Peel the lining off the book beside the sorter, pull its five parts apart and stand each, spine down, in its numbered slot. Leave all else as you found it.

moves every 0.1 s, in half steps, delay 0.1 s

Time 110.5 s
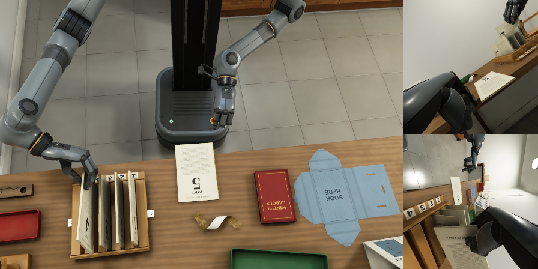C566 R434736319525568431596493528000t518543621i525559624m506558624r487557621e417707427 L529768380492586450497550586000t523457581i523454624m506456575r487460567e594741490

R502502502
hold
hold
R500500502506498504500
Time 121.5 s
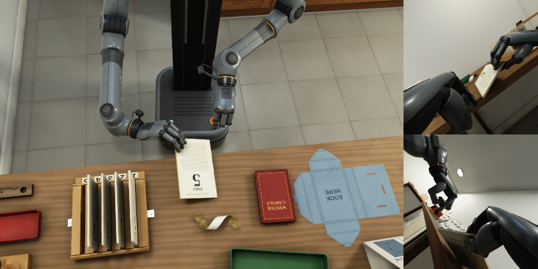C566 R498762361577548457554416504000t517537623i524554624m506552625r487551622e437742462 L529768380492586450497550586000t523457581i523454624m506456575r487460567e594741490

R498452500496500536500
R500454498496500536500
R500456498496500534500e449474485
R500456498496500536500
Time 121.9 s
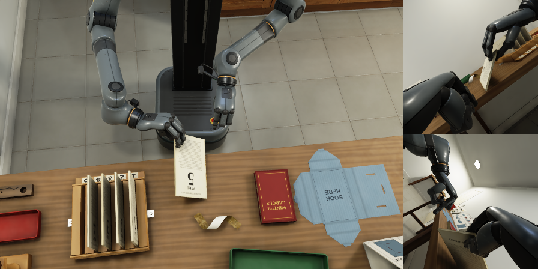C566 R497753361561565456575434506000t517537623i524554624m506552625r487549621e427739463 L529768380492586450497550586000t523457581i523454624m506456575r487460567e594741490

R498458498496500536500
R498460498496500536500
R498462498496500536500
R498466498494500536500
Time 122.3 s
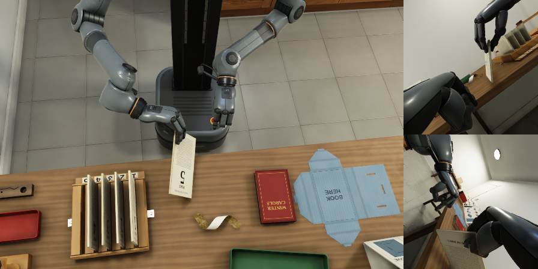C566 R496745361542578454590457508000t517537623i524555625m506552625r487549621e418732458 L529768380492586450497550586000t523457581i523454624m506456575r487460567e594741490

R496468498494500536500
R496470498496500536500
R496470498496502536500
R496472498496502534500
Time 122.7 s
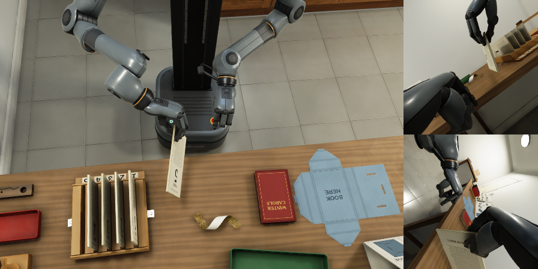C566 R495739360520585452598482509000t517537623i524555625m506552625r487549621e414725450 L529768380492586450497550586000t523457581i523454624m506456575r487460567e594741490

R496476498497500530500
R496480500497500524500
R498488500499500514500
hold
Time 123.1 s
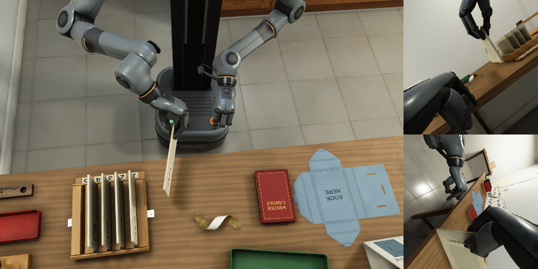C566 R493734359502586450600503508000t517537623i524555625m506552625r487549621e413720442 L529768380492586450497550586000t523457581i523454624m506456575r487460567e594741490

hold
hold
hold
R494472502496496500500
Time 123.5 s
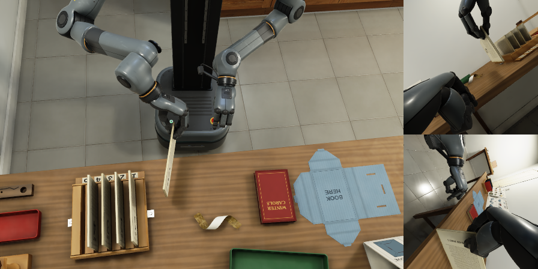C566 R493734359501587450600503508000t517537623i524555625m506552625r487549621e413719441 L529768380492586450497550586000t523457581i523454624m506456575r487460567e594741490

R486440501494490500500
R468416494492484502500
R449412483490478502500
R430432465490480502500
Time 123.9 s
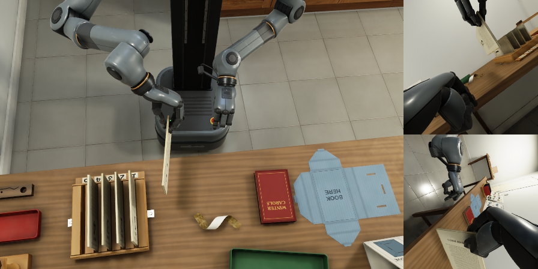C566 R488721358505584446598505517000t517537623i524555625m506552625r487549621e411715439 L529768380492586450497550586000t523457581i523454624m506456575r487460567e594741490

R418456450494486500500e489474489
R426476450496494500500
R444488461498498500500
R454492466498498502500
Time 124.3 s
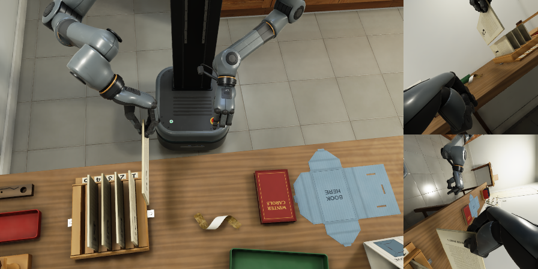C566 R473713349511582444597505525000t517537623i524555625m506552625r487549621e408708437 L528768380492586450497550586000t523457581i523454624m506456575r487460567e594741490

R454492468
R452492466
R452492466498498500500
R452494466
